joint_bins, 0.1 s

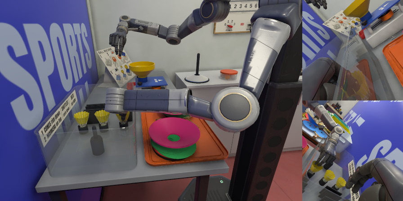R joints 59 69 -59 58 116 -93 -85, 535 -313 293, 17 38 -91, 13 91 41, 18, tips 15 31 125, 24 64 126, 6 64 126, -9 40 66, -22 39 60. L joints 29 42 -65 62 95 -60 -78, 520 1 84, 5 -37 -93, -11 92 -38, 1, tips 15 -38 124, 24 -53 125, 6 -54 125, -10 -40 63, -22 -39 57. Torso joints 688. Base. Camera 450 653 435, -7 -91 -40, -100 9 -3

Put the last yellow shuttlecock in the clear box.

128 128 128 128 128 128 128 49 128 128 128 128 128 128 128 128 128 128 128 128 128 128 128 128 128 128 128 128 128 128 1 128 128 128 128 128 128 128 128 128 128 128 128 128 128 128 128 128 128 128
